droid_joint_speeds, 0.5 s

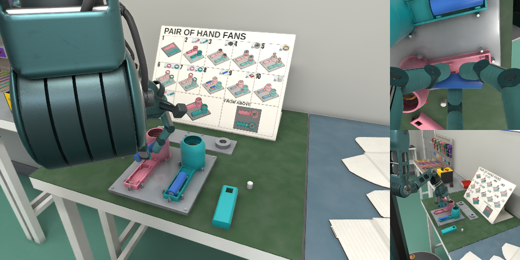R joints -64 -17 112 -40 -88 -101, 236 152 82, 1 -1 -100, -96 28 -1, 18, tips 0 -15 150, 13 7 150, -19 11 153. Torso joints 808. Base. Camera -22 -266 422, 59 62 -51, 72 -69 0

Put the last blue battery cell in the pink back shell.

[-0.18, -0.07, -0.12, 0.01, 0.26, -0.01, 0.98, 0.000, 0.000, 0.000, 0.000, 0.000, 0.000, 0.000, 0.000, 0.000, 0.000, 0.000, 0.000, 0.000]
